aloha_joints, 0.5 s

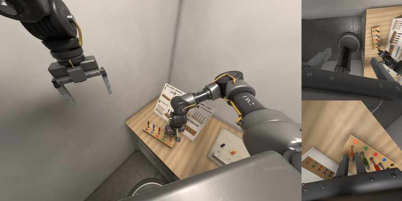R joints 81 34 -118 118 -64 -21 -6, 388 -238 123, 0 0 -100, 5 100 0, 19. L joints 138 18 -110 109 -69 47 -164, 431 119 542, -8 -2 -100, 25 -97 0, 110. Torso joints 890. Base. Camera 128 -19 786, 67 -17 -72, -24 -97 0
[2.412, 0.306, -1.914, 1.900, -1.208, 0.816, -2.862, 1.00, 1.415, 0.593, -2.052, 2.065, -1.120, -0.372, -0.105, 0.17, 0.890, 0.000, 0.000, 0.000]

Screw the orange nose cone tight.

[2.411, 0.305, -1.914, 1.901, -1.208, 0.815, -2.861, 1.00, 1.459, 0.569, -2.128, 2.071, -1.061, -0.369, -1.212, 0.17, 0.890, 0.000, 0.000, 0.000]
